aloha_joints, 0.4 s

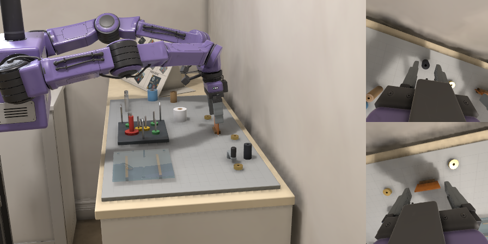R joints 102 5 63 43 -39 -92 67, 671 -84 71, 11 -1 -99, -10 -100 0, 88. L joints 107 6 43 40 -32 -73 47, 735 163 84, 31 2 -95, 5 -100 0, 43. Torso joints 673. Base. Camera 230 -1585 574, 20 93 -32, 98 -22 -2
[1.865, 0.112, 0.755, 0.695, -0.560, -1.266, 0.816, 0.45, 1.778, 0.083, 1.094, 0.756, -0.684, -1.599, 1.170, 0.93, 0.673, 0.000, 0.000, 0.000]

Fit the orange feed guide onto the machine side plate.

[1.864, 0.111, 0.755, 0.693, -0.560, -1.266, 0.816, 0.45, 1.751, 0.076, 1.075, 0.750, -0.700, -1.557, 1.156, 0.93, 0.673, 0.000, 0.000, 0.000]
